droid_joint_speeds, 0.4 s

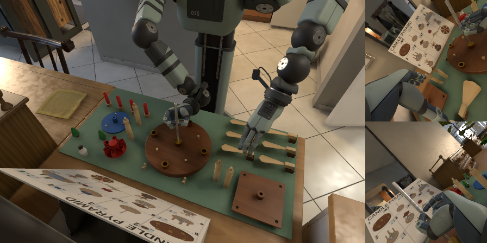R joints 80 -10 44 76 -12 106 34, 577 59 134, 90 40 14, 40 -91 6, 2, tips 16 28 90, 16 48 92, 5 38 52, -8 36 47. L joints 139 36 12 102 10 -6 -48, 561 280 162, 0 1 -100, -94 34 0, 81, tips 13 10 103, 18 -89 104, 3 -89 105, -11 -90 102. Torso joints 728. Base. Camera 968 244 646, -61 -25 -75, -36 93 -2

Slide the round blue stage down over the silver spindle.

[0.12, 0.06, -0.06, 0.41, -0.03, 0.29, 0.04, 0.83, -0.004, -0.007, 0.001, -0.003, 0.017, 0.000, 0.000, -0.003, 0.021, 0.000, -0.005, 0.020, 0.00, 0.00, 0.00, 0.00, 0.00, 0.00, 0.00, 0.00, 0.000, 0.000, 0.000, 0.000, 0.000, 0.000, 0.000, 0.000, 0.000, 0.000, 0.000, 0.000, 0.000, 0.000, 0.000, 0.000]
